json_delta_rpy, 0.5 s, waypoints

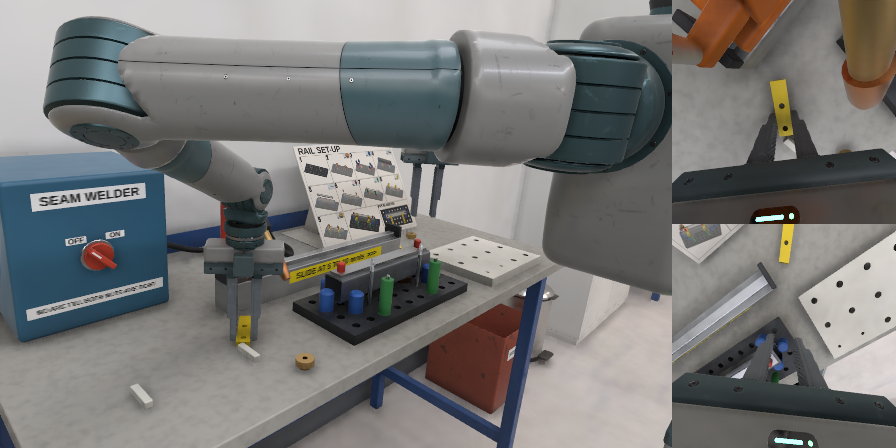R 531 -228 158, 0 0 -100, -67 -74 0, 34. L 533 287 12, 0 0 -100, -62 -79 0, 23. Base. Camera -98 726 444, 67 -69 -28, -71 -71 6

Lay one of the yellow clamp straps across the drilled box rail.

{"right": {"position": {"x": -0.1, "y": 0.1, "z": 0.0}}, "left": {"position": {"x": 0.1, "y": -0.1, "z": 29.0}, "rotation": {"roll": -0.1, "pitch": 0.3, "yaw": 0.0}, "grip": 0.00}}
